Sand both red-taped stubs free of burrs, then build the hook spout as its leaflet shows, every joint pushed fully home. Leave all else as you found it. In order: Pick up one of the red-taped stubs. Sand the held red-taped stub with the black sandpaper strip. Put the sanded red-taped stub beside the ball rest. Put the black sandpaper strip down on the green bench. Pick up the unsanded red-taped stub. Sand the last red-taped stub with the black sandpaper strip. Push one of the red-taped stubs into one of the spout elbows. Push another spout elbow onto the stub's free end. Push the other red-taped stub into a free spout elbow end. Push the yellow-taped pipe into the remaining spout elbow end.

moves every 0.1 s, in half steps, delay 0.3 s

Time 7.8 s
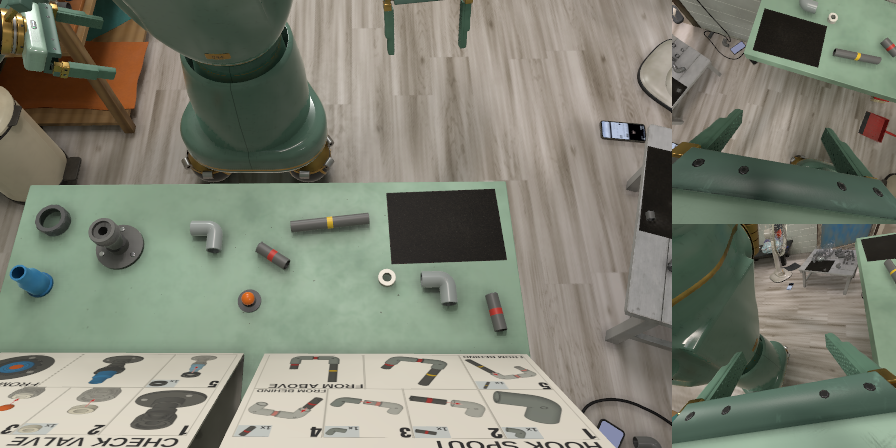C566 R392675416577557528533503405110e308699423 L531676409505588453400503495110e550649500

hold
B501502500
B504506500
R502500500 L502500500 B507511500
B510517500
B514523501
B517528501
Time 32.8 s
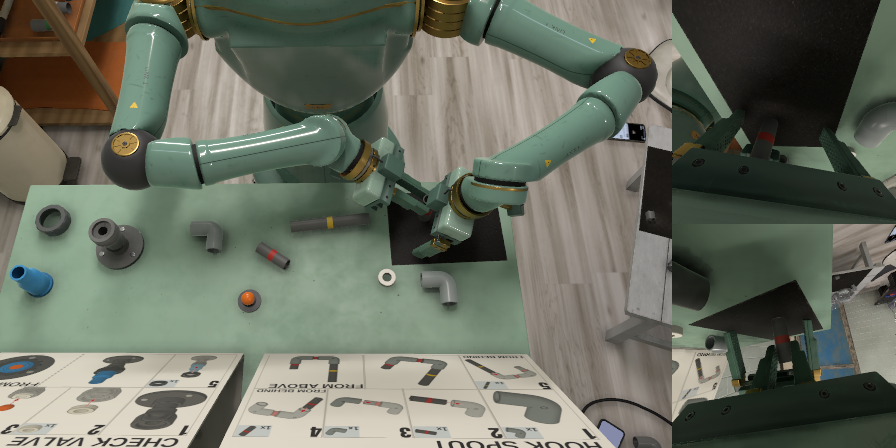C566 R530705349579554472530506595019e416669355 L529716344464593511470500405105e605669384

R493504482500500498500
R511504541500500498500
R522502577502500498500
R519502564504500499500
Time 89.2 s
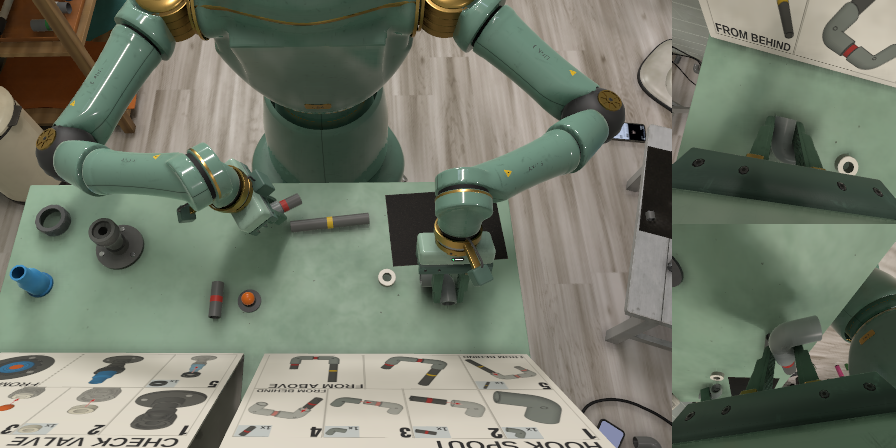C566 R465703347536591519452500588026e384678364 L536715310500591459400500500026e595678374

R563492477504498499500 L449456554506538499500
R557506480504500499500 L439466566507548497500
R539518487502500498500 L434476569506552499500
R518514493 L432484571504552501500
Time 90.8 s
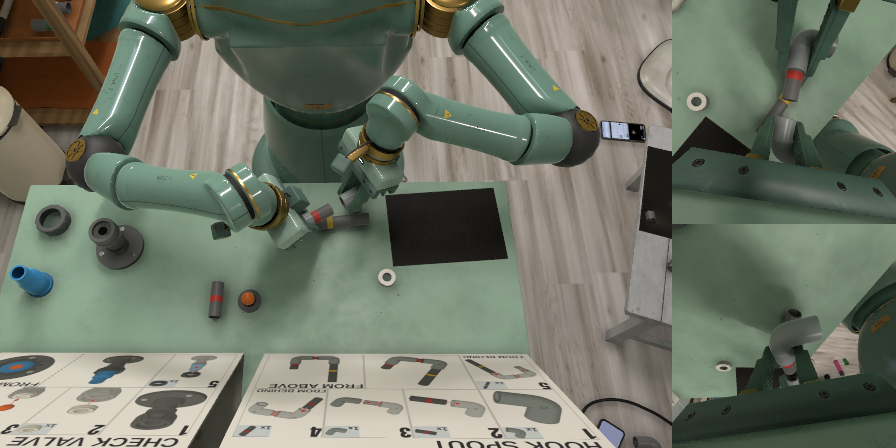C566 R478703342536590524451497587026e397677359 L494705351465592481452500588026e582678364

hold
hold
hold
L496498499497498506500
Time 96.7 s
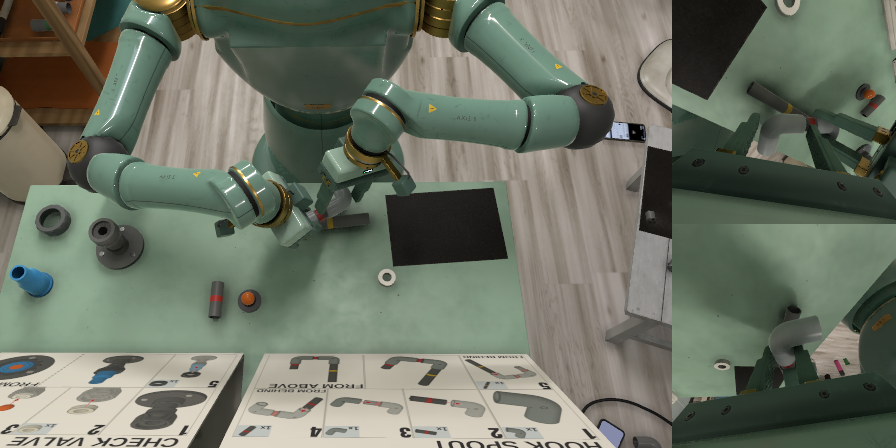C566 R479704342536590523451497587026e398678358 L491703350467593482419463454057e581662362

L500500502500500500490
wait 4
R502496502 L500502500
R503496505 L498500500
R505496507502498498500 L496500497
R506496509 L494500497498500500500
R510496514 L493500495
R511496516 L493500495498498502500
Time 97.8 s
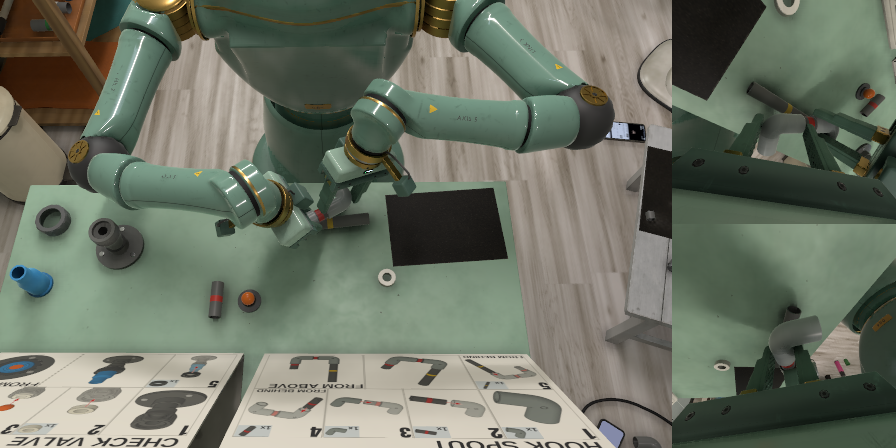C566 R479704342536590523451497587026e398678358 L491703350467593482419463455056e581662362

R513496517503496496500 L491500492497498504500
R515496517 L490500490
R515496517
R515496519 L488500490
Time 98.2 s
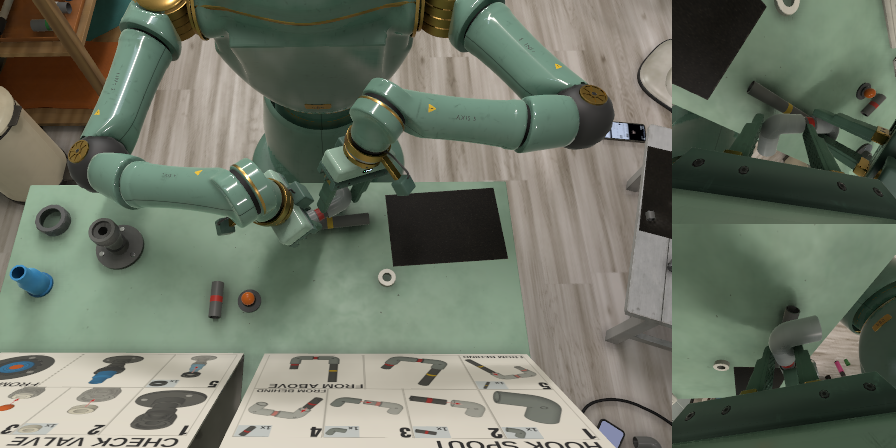C566 R479704343536590523451497587026e398677358 L491703350467593482419463455056e581662362

hold
hold
hold
hold
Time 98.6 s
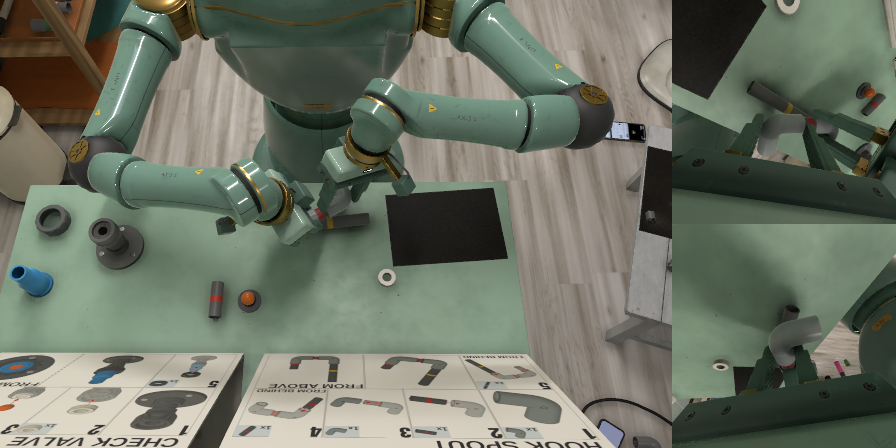C566 R480704343536591523451497587026e398677358 L490703350467593483419463455056e581661362

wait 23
R515496517
hold
hold
hold
L488502490
hold
hold
R515496517
L488502490
hold
hold
hold
hold
hold
hold
hold
hold
hold
hold
hold
hold
R515496517
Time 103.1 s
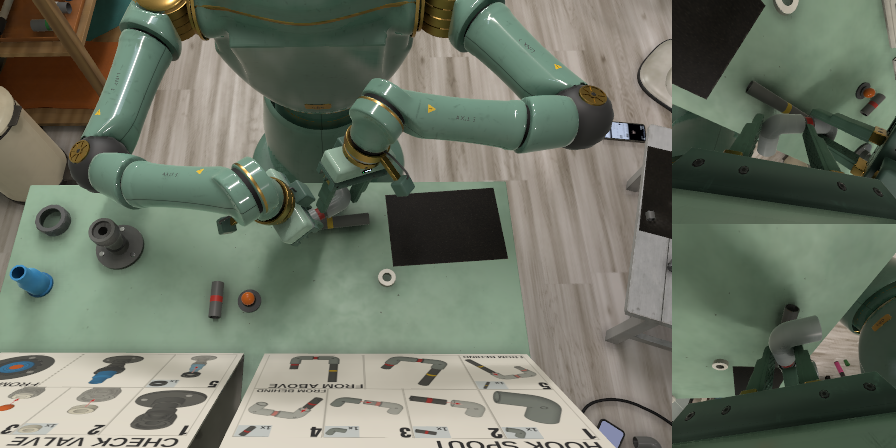C566 R480704343535591523451497587026e398677358 L490703350467593483419463455056e580661362

hold
hold
L488502490
hold
hold
hold
hold
hold
hold
hold
hold
hold
R515496517
hold
hold
hold
R515496517
hold
hold
hold
hold
hold
R515496517
hold
hold
hold
L488502490
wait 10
L488502490
hold
hold
hold
hold
hold
hold
R517496519
hold
hold
hold
hold
hold
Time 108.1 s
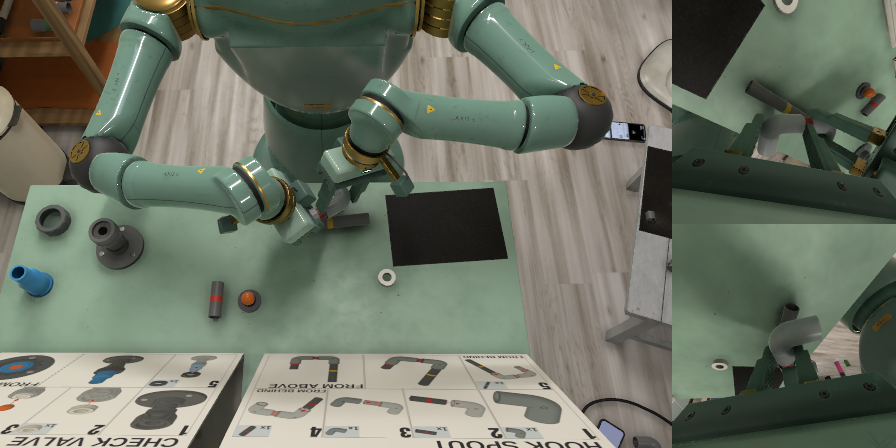C566 R480704343535591523451497587026e399677358 L490703350467593483419463455056e580661362

hold
hold
hold
hold
hold
hold
hold
hold
hold
hold
hold
hold
hold
hold
hold
hold
hold
hold
hold
L486502487
hold
hold
L488502490
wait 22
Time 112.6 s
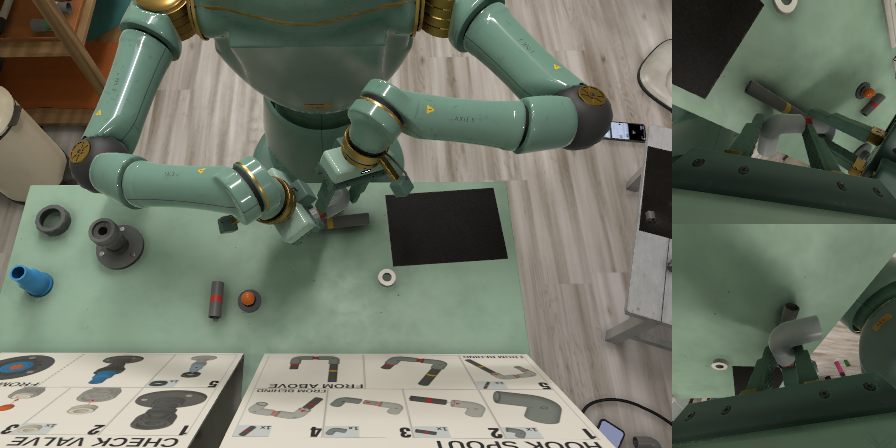C566 R480704343535591523451497587026e399677358 L490703350467593483419463455056e580661362

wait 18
R517496517 L488502488
hold
hold
R515496519 L486502489
hold
hold
hold
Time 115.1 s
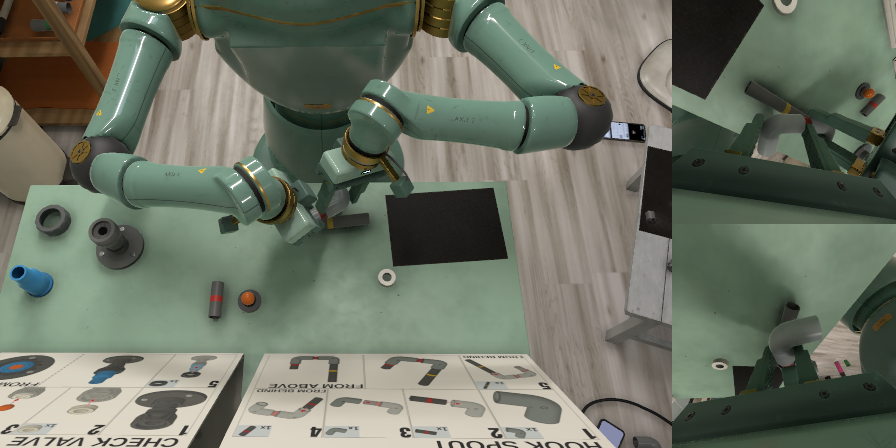C566 R480704343535591523451497587026e399677358 L490703350468593483419463455056e580661362

hold
hold
hold
hold
hold
hold
hold
R517496519
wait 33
R512496512 L489502492
R507496507503498496500 L493502493498498502500
R502498502 L496504497
R498498498500500498500 L498504500498500500500
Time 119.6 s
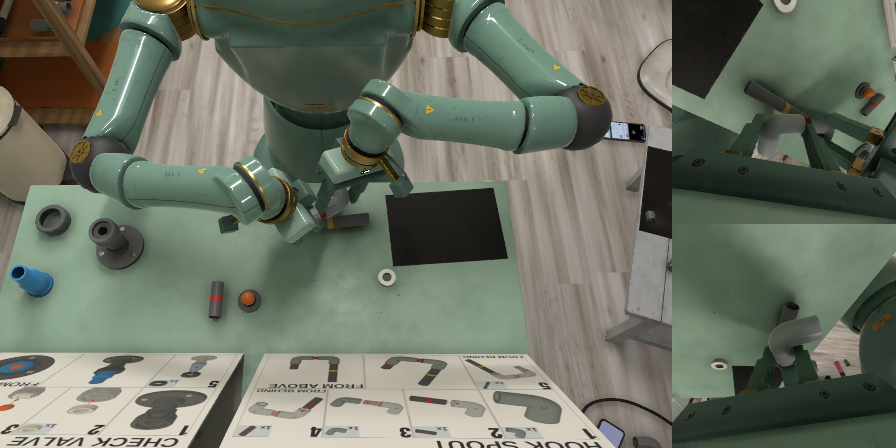C566 R481704343536591523451497587026e399677358 L490703350467593483419463455056e580661362

R498498498 L500504500
R496496497 L502502502
hold
hold
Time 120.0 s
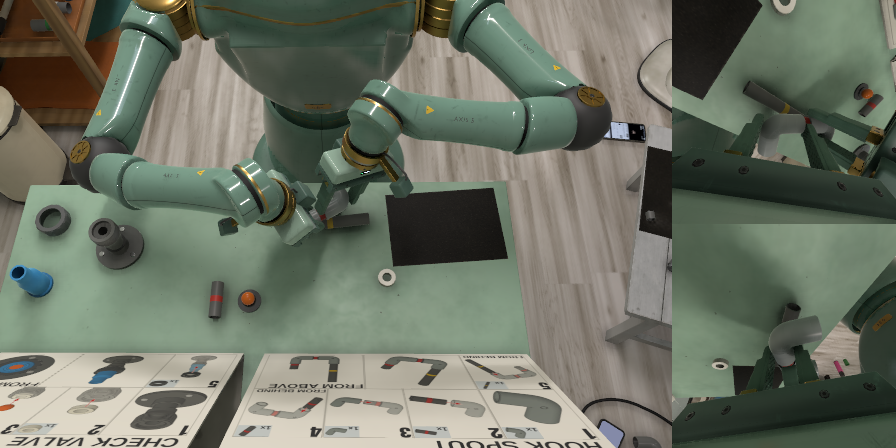C566 R480704343536590523451498587026e399678358 L489703349467593481419462455056e580662362

R498496500
R500496502 L500502502502500498510
L501502504502500498509
L501498504500500500500
L505488505
L509472508
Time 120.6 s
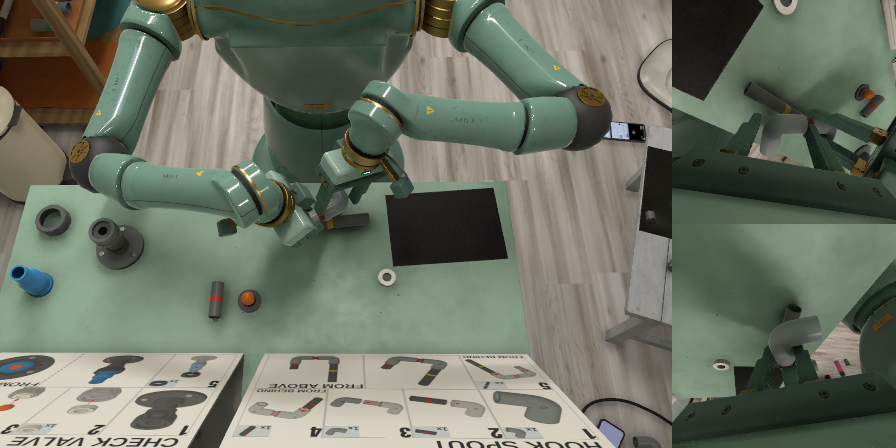C566 R480704343536590523451497587026e398677358 L490703349467593482419463454065e580662362

L513458508
R494506499500500502500 L516448511
R484498501500490500500 L513456508
R465494500500478502500 L505464505
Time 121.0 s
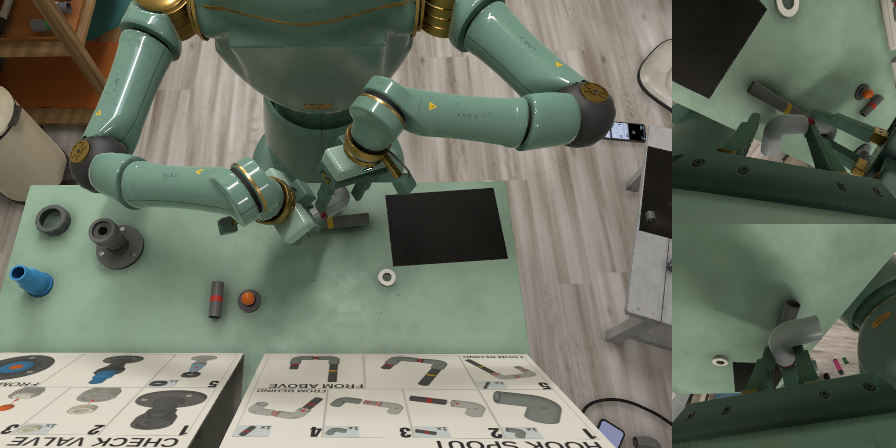C566 R480703343537590523451497587026e399677358 L492699350468593482419463454065e581658363

R447496498500464502500 L500468500500502500500
R435500498502456502500 L500470500
R431508497502452500500 L500482502500502500500
R433518498502454500500
